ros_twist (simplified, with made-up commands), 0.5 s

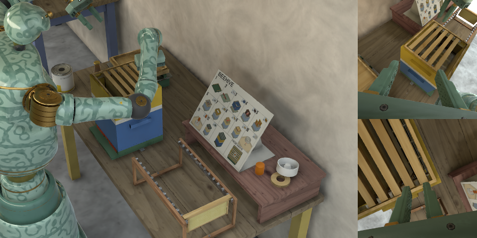R 559 -67 342, 5 17 -98, 97 -22 1, 20. L 476 250 458, 38 -66 -64, -87 -50 0, 62. Base. Camera -294 -1726 1664, 39 66 -64, 86 -51 0

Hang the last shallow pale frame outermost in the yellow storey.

right_twist: {linear: {x: -0.031, y: -0.229, z: -0.007}, angular: {x: 0.00, y: 0.00, z: -0.56}}
right_gripper: {position: 0.020}
left_twist: {linear: {x: 0.000, y: 0.000, z: 0.000}, angular: {x: 0.00, y: 0.00, z: 0.00}}
left_gripper: {position: 0.062}
cmd_vel: {linear: {x: 0.000, y: 0.000}, angular: {z: 0.000}}
